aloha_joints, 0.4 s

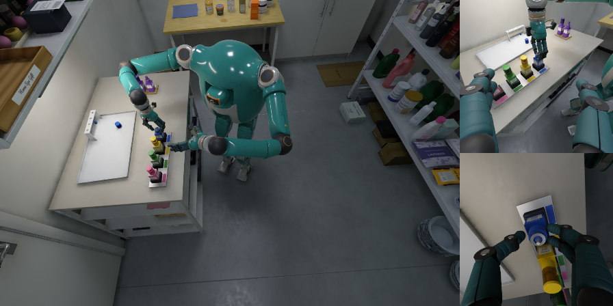R joints 66 73 -43 119 90 -98 -47, 403 -262 957, 0 1 -100, -27 96 1, 35, tips 0 -26 146, 12 25 146, -12 26 147. L joints 71 47 -34 96 -62 70 -140, 459 -6 1097, -16 -87 -47, -97 22 -8, 126, tips 0 75 145, 12 -74 147, -12 -74 147. Torso joints 467. Base. Camera 853 464 1874, -45 -27 -85, -44 89 -5
[1.245, 0.824, -0.597, 1.680, -1.084, 1.215, -2.448, 1.00, 0.000, 0.075, 0.145, 0.012, -0.074, 0.147, -0.012, -0.074, 0.147, 1.147, 1.280, -0.745, 2.081, 1.568, -1.711, -0.815, 0.28, 0.000, -0.026, 0.146, 0.012, 0.025, 0.146, -0.012, 0.026, 0.147, 0.467, 0.000, 0.000, 0.000]

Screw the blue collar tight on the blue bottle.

[1.243, 0.823, -0.598, 1.680, -1.085, 1.215, -2.449, 1.00, 0.000, 0.075, 0.145, 0.012, -0.074, 0.147, -0.012, -0.074, 0.147, 1.147, 1.276, -0.746, 2.074, 1.569, -1.709, -1.658, 0.28, 0.000, -0.026, 0.146, 0.012, 0.025, 0.146, -0.012, 0.025, 0.147, 0.467, 0.000, 0.000, 0.000]
